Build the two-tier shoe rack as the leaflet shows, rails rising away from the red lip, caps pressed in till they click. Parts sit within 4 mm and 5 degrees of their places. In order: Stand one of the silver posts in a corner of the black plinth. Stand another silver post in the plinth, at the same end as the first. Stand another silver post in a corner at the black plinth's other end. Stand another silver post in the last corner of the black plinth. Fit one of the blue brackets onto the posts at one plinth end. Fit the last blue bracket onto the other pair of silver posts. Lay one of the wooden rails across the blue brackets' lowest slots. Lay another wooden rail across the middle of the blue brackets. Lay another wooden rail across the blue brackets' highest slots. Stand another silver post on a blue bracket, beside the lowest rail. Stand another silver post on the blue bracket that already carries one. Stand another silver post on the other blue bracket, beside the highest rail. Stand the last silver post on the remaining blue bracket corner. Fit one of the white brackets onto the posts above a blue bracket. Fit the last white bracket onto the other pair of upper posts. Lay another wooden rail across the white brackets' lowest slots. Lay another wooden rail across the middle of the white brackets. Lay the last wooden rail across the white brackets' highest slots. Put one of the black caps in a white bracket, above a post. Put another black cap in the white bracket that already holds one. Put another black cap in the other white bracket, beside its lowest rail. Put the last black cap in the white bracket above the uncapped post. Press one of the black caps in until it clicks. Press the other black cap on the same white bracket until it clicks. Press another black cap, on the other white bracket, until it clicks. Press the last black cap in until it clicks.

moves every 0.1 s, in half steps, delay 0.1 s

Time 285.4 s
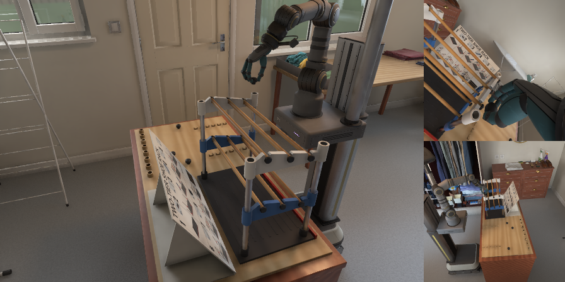C532 R535581478500600500404500471018t513526605i519555605m503558604e612538546

hold
hold
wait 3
R496500502
R495500503
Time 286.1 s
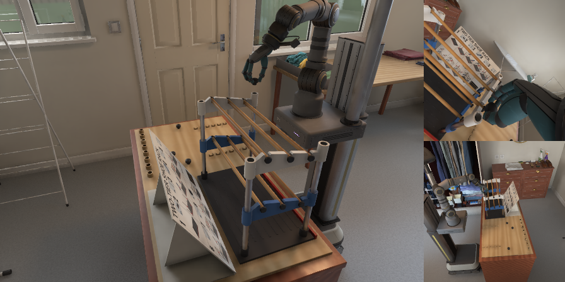C532 R535581476500600500404500471018t513526605i519555605m503558604e612538545

hold
hold
hold
hold
R502520504
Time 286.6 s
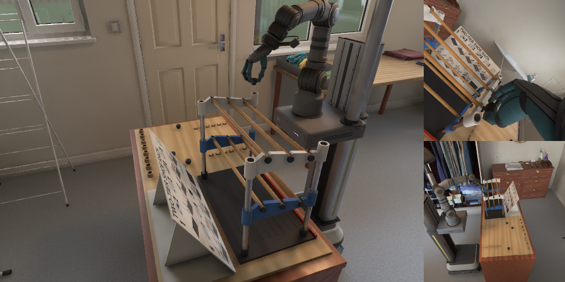C532 R535581477500600500404500471018t513526605i519555605m503558604e611538545

R505538506
R505550506
R503546505
R499536503
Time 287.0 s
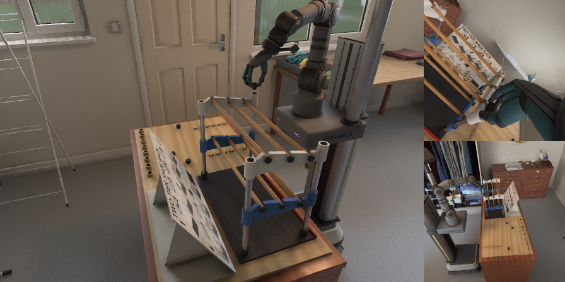C532 R536586477500600500404500471018t513526605i519555605m503558604e612538546

R499526503
R498516501
hold
hold
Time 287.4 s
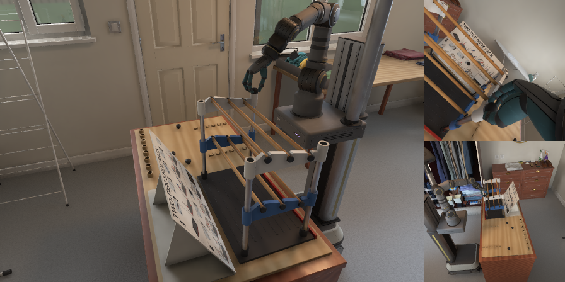C532 R536590477500600500404500471018t513526605i519555605m503558604e612538546

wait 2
Rt500506498i500497499m500497499
Rt500501500i500499500m500499500
Rt500499500i500501500m500501500
Rt500499500i500502500m500502500
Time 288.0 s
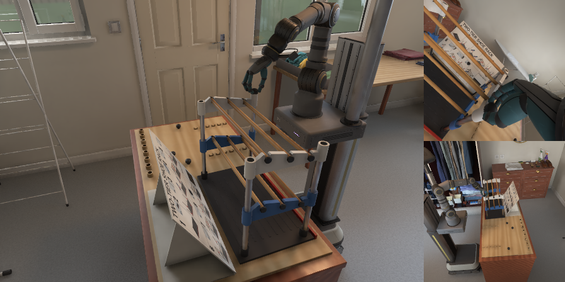C532 R536590477500600500404500471019t513525605i519556605m503558604e612538546

Rt500498500i500503500m500503500
Rt500498500i500503500m500503500
Rt500489500i500509501m501509501
Rt500487500i500510501m501510501
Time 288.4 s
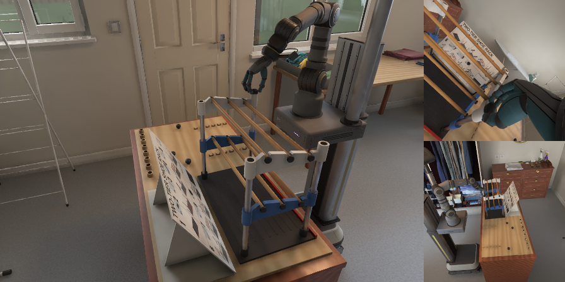C532 R536590477500600500404500471024t513523605i519559605m503561604e612538546

Ri501507500m502507501
Rm501502500
Rm501499500
hold
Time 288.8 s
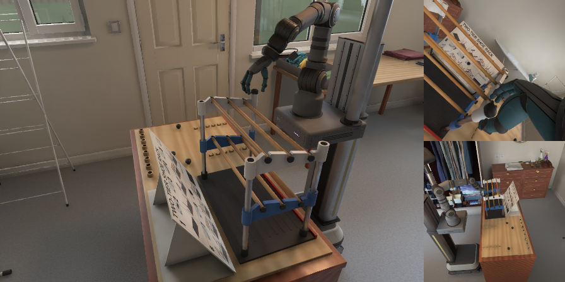C532 R536590477500600500404500471045t513511605i520567605m505570605e612538546

hold
R498498501
R498494501
R498490501
R497480504
R493466508
